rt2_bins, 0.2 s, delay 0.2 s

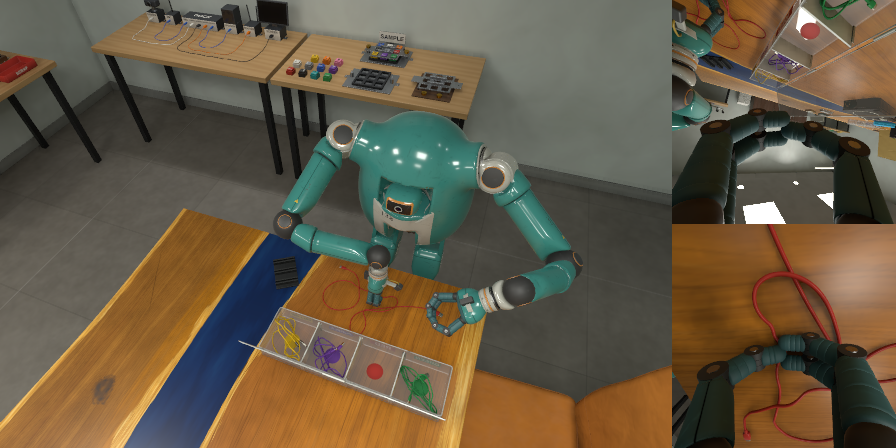R 313 -17 759, -1 2 -100, 100 -4 -1, 0, tips 0 -7 129, 12 3 130, -12 4 130. L 475 168 1014, 32 -79 -53, 88 45 -14, 0, tips 0 6 129, 12 -3 130, -12 -3 130. Base. Camera 1058 188 2017, -60 -28 -75, -37 93 -4

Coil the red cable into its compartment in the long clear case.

0 128 128 138 128 128 128 255 128 128 128 128 128 128 128 128 128 128 128 128 128 128 128 255 128 128 128 128 128 128 128 128 128 128 128 128
